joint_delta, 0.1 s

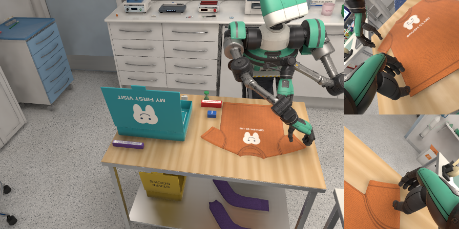R joints 96 2 -70 29 104 -77 -68, 663 22 844, 0 2 -100, 0 100 2, 40, tips 15 19 125, 21 74 126, 4 74 125, -12 75 122, -28 77 109. L joints 60 25 -62 135 25 -109 65, 399 -3 841, 0 0 -100, -98 19 0, 40, tips 15 -20 125, 21 -74 125, 4 -75 125, -12 -75 122, -27 -77 109. Torso joints 157. Base. Camera 1619 -419 1739, -78 -9 -62, -7 100 -6

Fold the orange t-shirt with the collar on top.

R502495498492498497494501t500500500i500500500m500500500l500500500 L499499499500499500501501t500500500i500500500m500500500r500500500l500499500 B500500500
